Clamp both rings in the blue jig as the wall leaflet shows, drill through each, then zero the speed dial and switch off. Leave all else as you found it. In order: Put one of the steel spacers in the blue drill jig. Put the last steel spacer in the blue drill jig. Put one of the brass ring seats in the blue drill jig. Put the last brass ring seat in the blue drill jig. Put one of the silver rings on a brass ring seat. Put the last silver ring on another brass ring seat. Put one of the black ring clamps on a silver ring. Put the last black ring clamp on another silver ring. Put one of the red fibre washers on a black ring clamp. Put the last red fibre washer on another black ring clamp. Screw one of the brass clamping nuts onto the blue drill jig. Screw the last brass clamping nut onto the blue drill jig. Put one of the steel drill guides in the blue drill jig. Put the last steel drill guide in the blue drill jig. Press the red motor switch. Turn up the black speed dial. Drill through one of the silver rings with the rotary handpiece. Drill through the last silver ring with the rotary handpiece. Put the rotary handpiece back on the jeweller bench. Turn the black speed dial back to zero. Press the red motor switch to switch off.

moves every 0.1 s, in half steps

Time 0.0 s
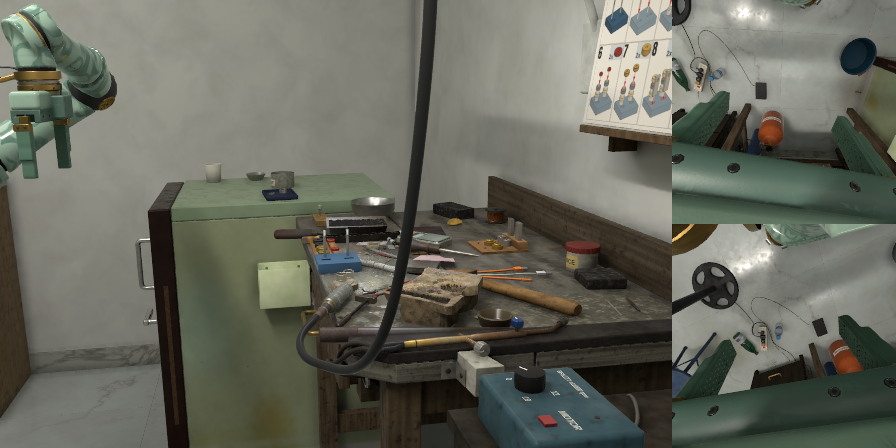C514 R346562445500600500504500600110e363533380 L376546517500600500504500600110e372513586

L498498501
hold
R498498501 B501501500
B502501500
L500500500 B504502499
B505503499
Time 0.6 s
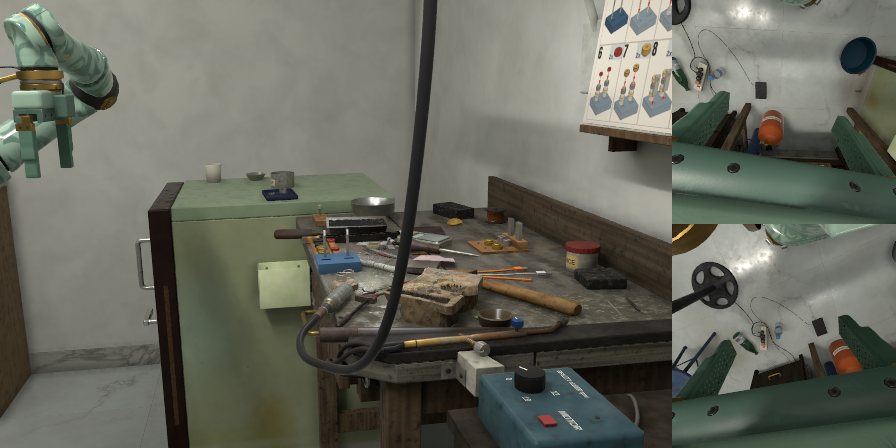C514 R347562446500600500504500600110e364533381 L377546517500600500504500600110e373513587

B506503499
B507504499
B508505499
B509505498
B510505498
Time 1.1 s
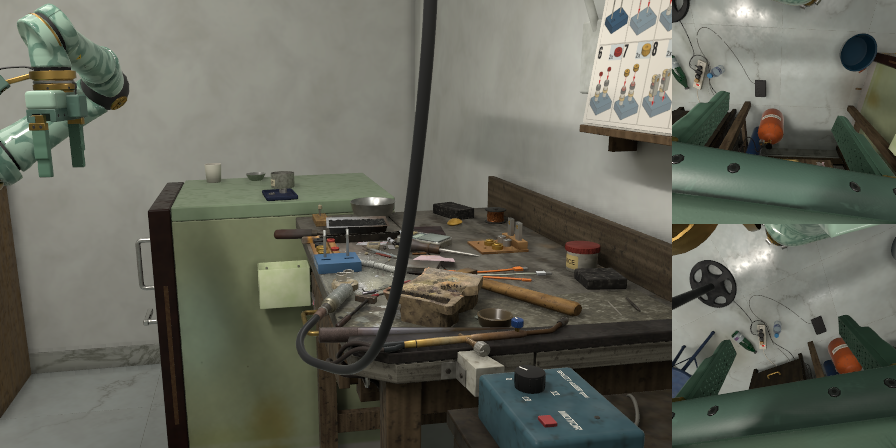C514 R352562448500600500504500600110e367533383 L381546519500600500505500600110e378513588

B511506498
B512507498
B513508498
B514508498
B515509497
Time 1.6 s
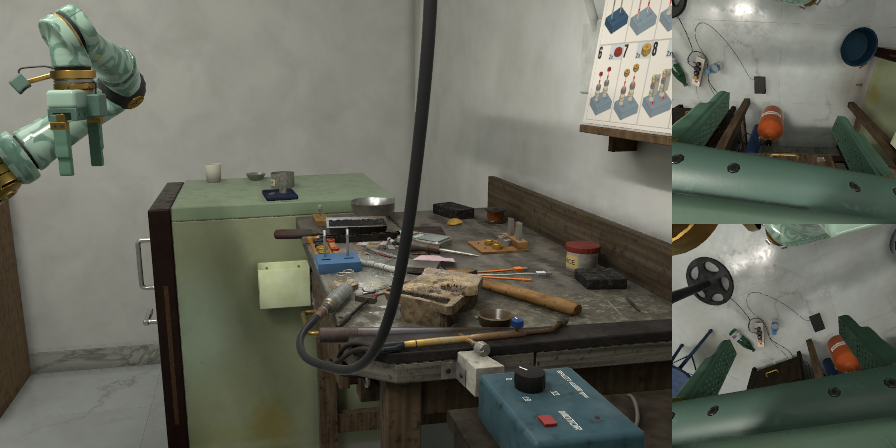C514 R359562451500600500505500600110e373533385 L389546522500600500505500600110e386513591

B516509497
B517509497
B518510497
B518511497
B519511497
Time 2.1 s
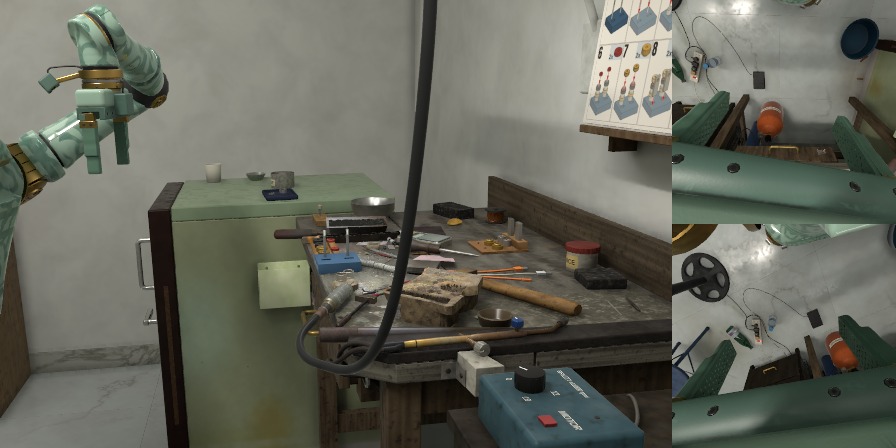C514 R368562455500600500506500600110e381533389 L399546526500600500507500600110e396513595

B520511497
B521512497
B521512496
B521512496
B522513496
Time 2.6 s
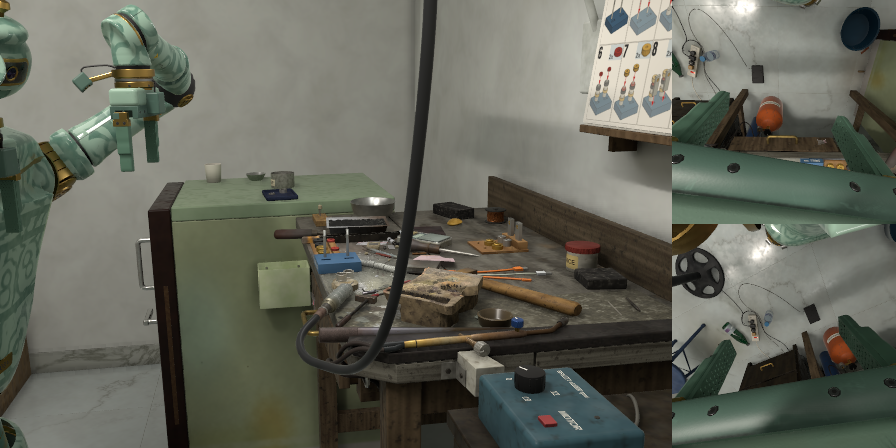C514 R379562460500600500508500600110e392533394 L411546530500600500508500600110e409513599

B523513496
B524513496
B524513497
B523514496
B524514496
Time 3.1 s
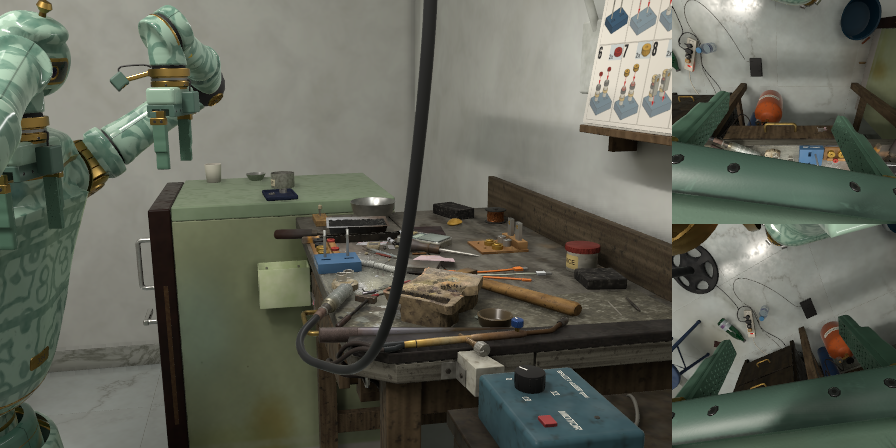C514 R392562465500600500509500600110e403533399 L425546535500600500509500600110e424513604

B524514496
B524514496
B525514496
B525514496
R500500500 B524513496
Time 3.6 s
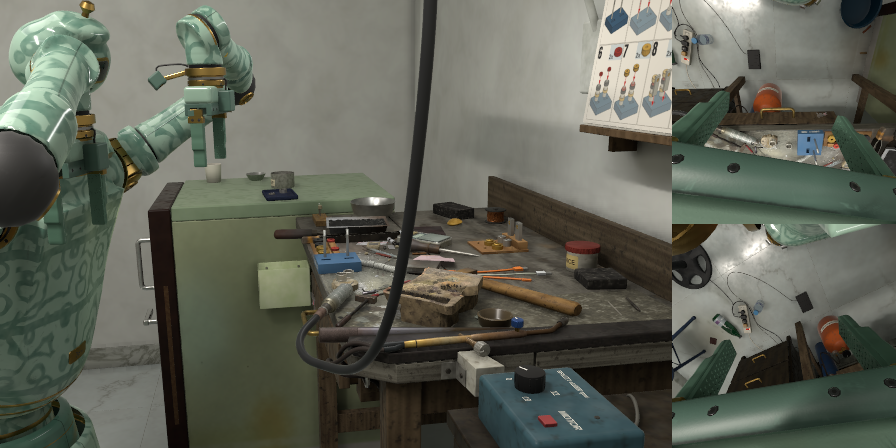C514 R405562471499600500511500599110e416533404 L440546540500600500511500599110e439513609

B524513496
B524514496
B524514496
B524514496
B524513496
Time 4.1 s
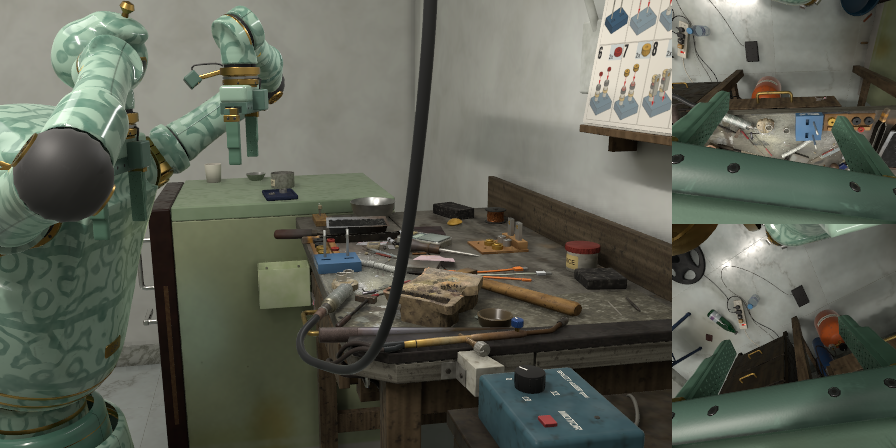C514 R418562476500600500512500599110e428533409 L454546545500600500512500599110e455513614

B524513496
B523513496
B522513496
B522513496
B521512496
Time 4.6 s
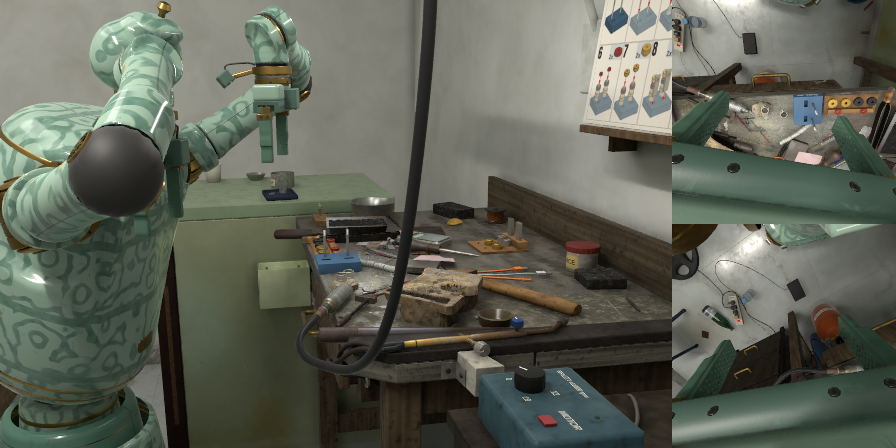C514 R431562480500600500514500599110e439533414 L467546548500600499514500599110e469513617

B521512497
B520511497
B519511497
B519511497
B518510497
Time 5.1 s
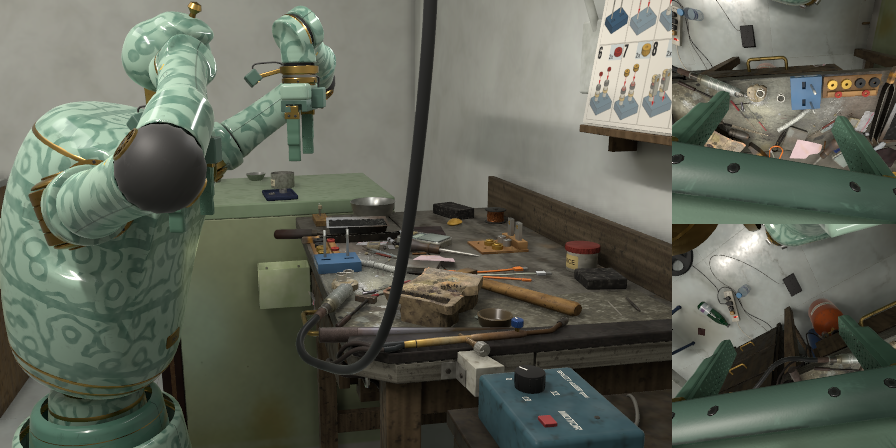C514 R442562484500600500515500599110e450533417 L479546552500600499515500599110e482513621

B517510497
B517509497
B516509497
L500500500 B514508498
B514508498
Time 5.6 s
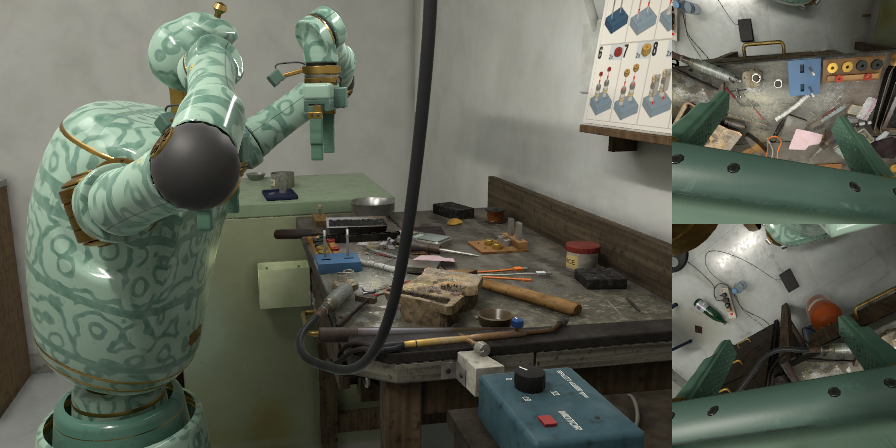C514 R450562487500600500516500599110e458533420 L488546554500600499516500599110e492513623

B513507498
B511507498
B510506498
B510505498
B509505498
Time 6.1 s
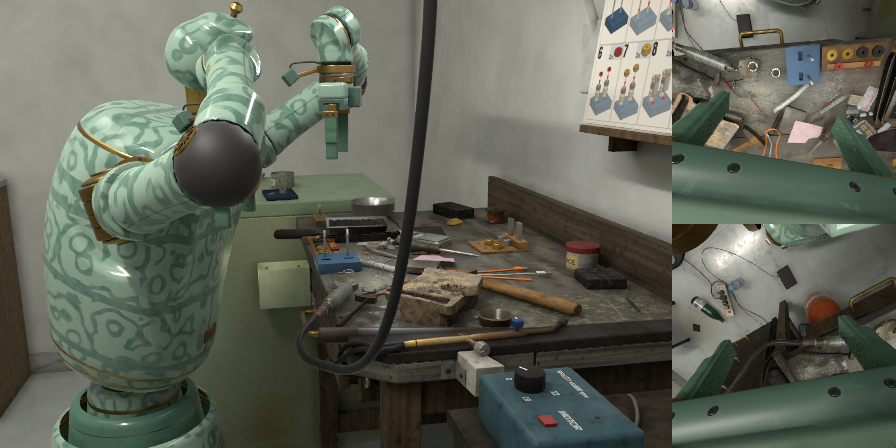C514 R456562489500600500517500599110e464533422 L495546556500600500517500599110e500513625

B508505499
B506504499
B505503499
B504502499
B503501500
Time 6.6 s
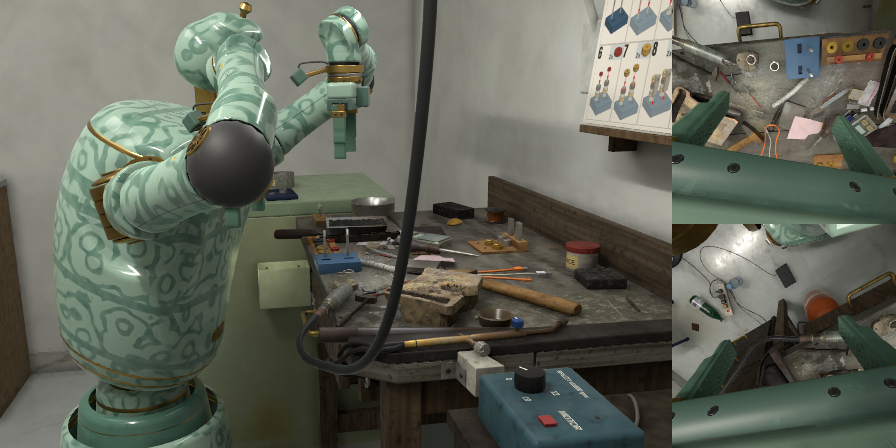C514 R459562490499600500517500599110e467533423 L498546557500600500517500598110e504513626

hold
hold
hold
hold
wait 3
R500498500e496496499 Le498496501
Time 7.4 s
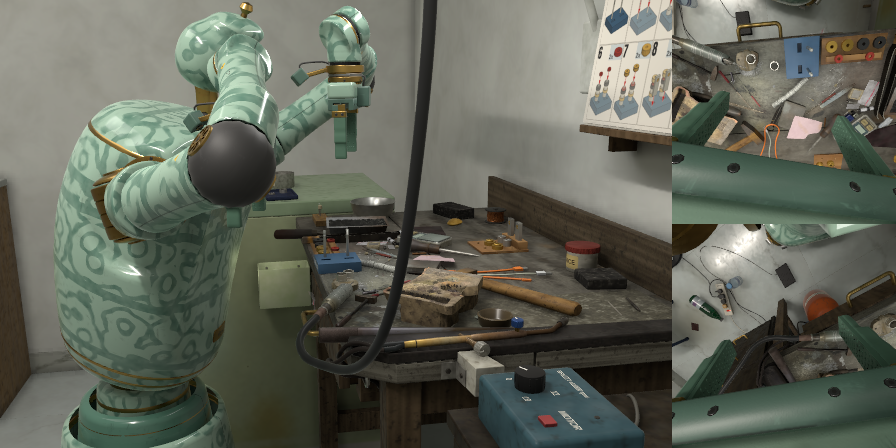C514 R460562490500600500517500599110e467533423 L498546557500600500517500599110e504513626

hold
hold
hold
hold
hold
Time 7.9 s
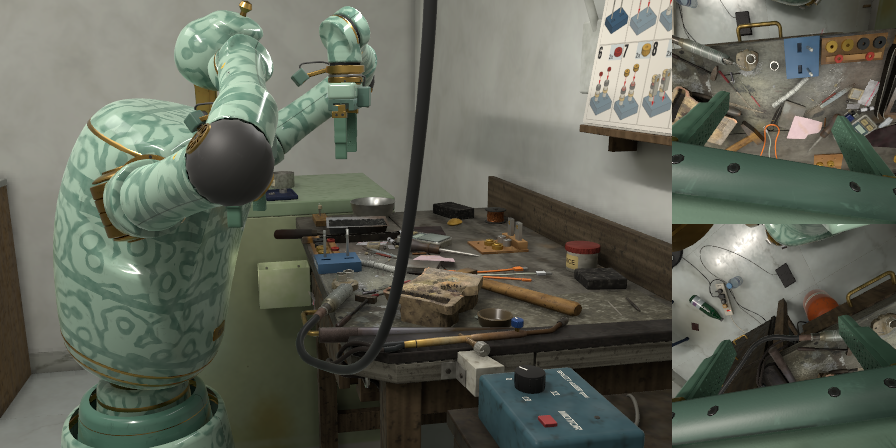C514 R460562490499600500517500599110e467532423 L498546557500600500517500599110e504512626

R498498501
R498494501e496494499 L500500500e500500500
R496486501e491486499 L500502500e501496502
R496478501e487478498 Le499492503
R496474501499500498500e482470498 Le498488505
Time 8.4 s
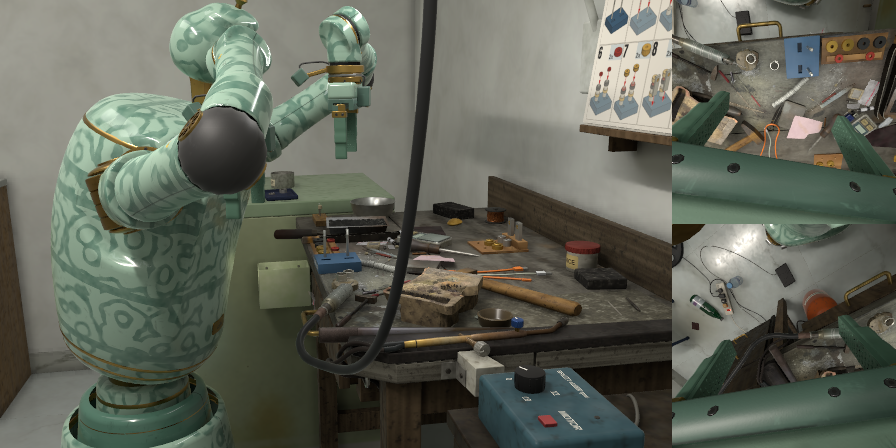C514 R459558490500600500517500599110e465529423 L498546557500600499517500599110e504511627

R497470499e480466499 Le498488505
R499464498e476462498 Le494484506
R498462501e478462499 L498502501e496486506
R500460500e477456500 Le494482506
R500462500e474456499 Le493478505
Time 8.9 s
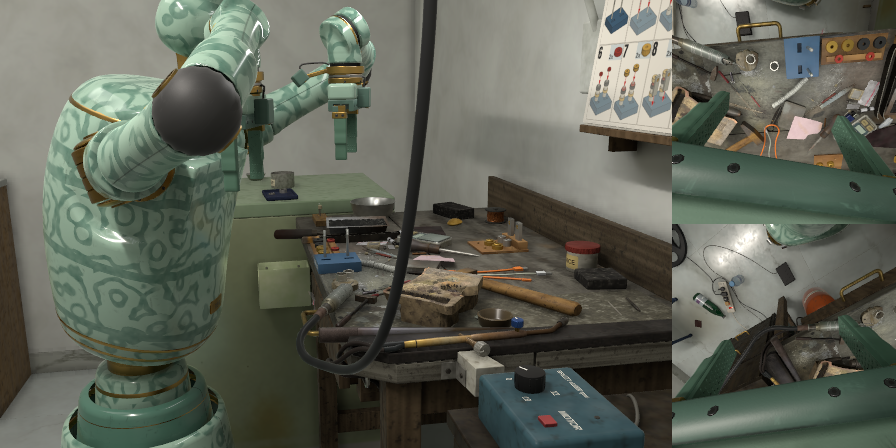C514 R459548490500600500517500599110e459518423 L498546557500600500517500599110e502507628

R498464501e477460500 L498498501e493480505
R500466500e481464501 L498498501e494484502
R502472499e483468500 Le495488504
R502478499e487476500 Le496490501
R500484500500500500500e492482503 L500496500
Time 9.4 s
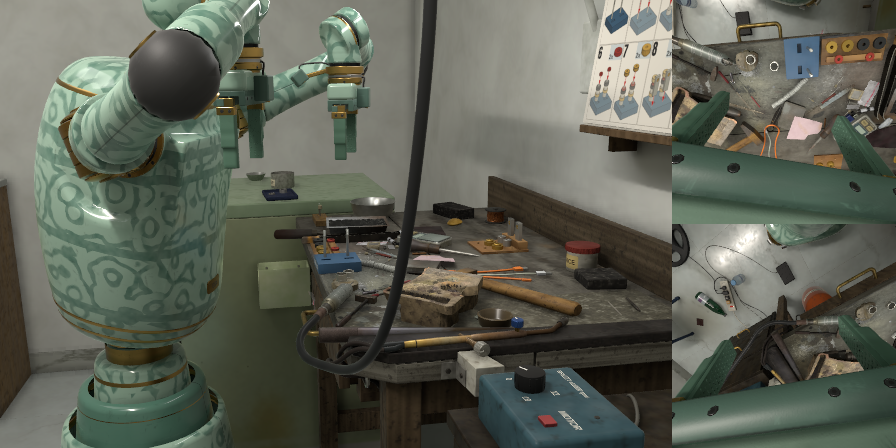C514 R460540490500600500517500599110e454509422 L498546557500600499517500599110e501503629

Re496492499 L498496501
R500498500
hold
hold
L516504509499498498460
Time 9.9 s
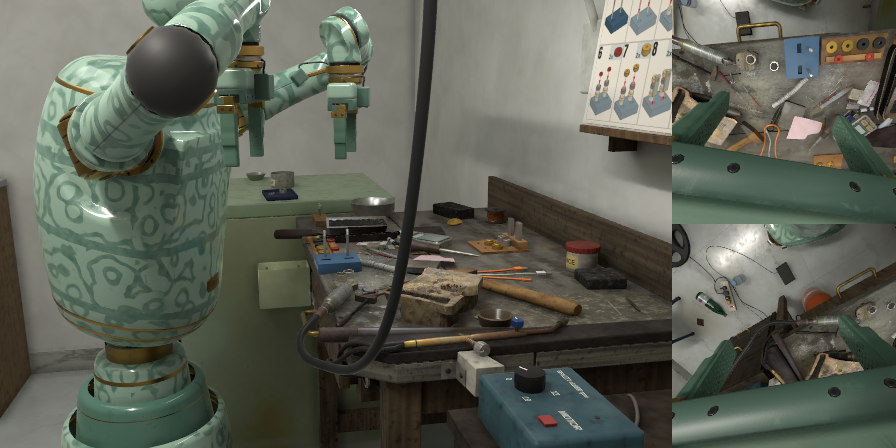C514 R460540490500600500517500599110e453508422 L499546557500600499517501599110e501502629

L539514520501496496460
L567526533500494494460
L590534542499492492460
L606538551501490491460
L615542554500488489482
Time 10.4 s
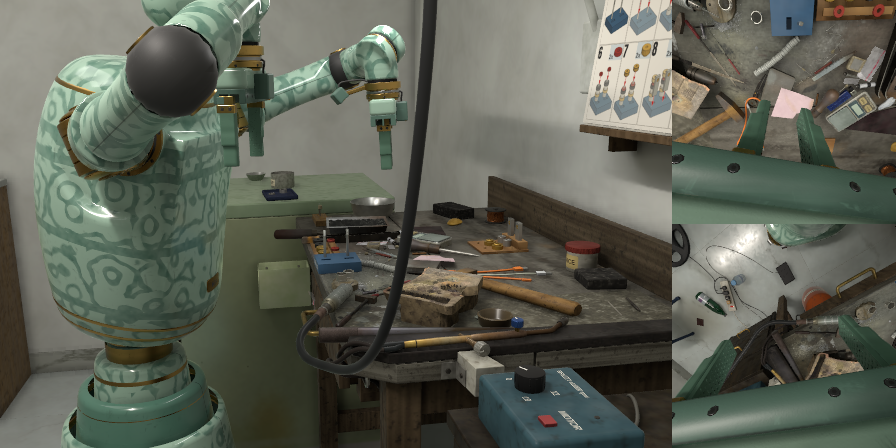C514 R460540490500600500517500599110e453508422 L521555568506600500510500600023e499507637

L618544555500488487500
L618544555500488487500
L618542555502488487500
L618542555502488487500
L618542555500488487500
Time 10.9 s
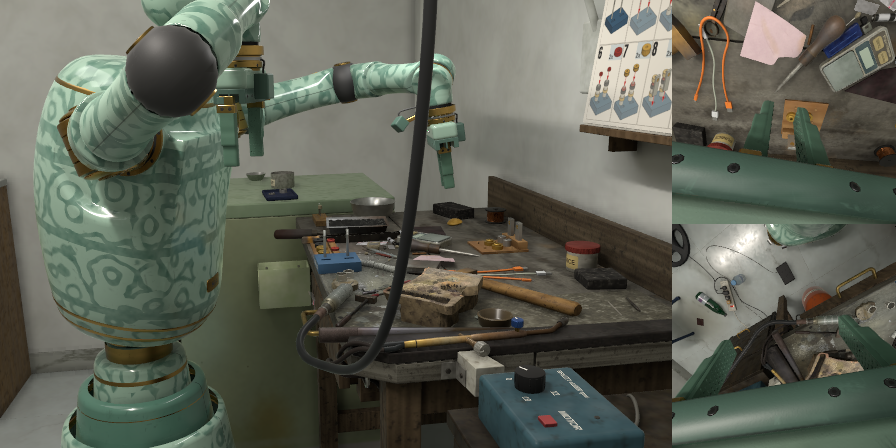C514 R460540490500600500517500599110e453508422 L554567583516599501498499600023e500514640

L619544557500488487500
L619544557502488487500
L615546552502488487500
L591558539500490489500
L562570529501494491500
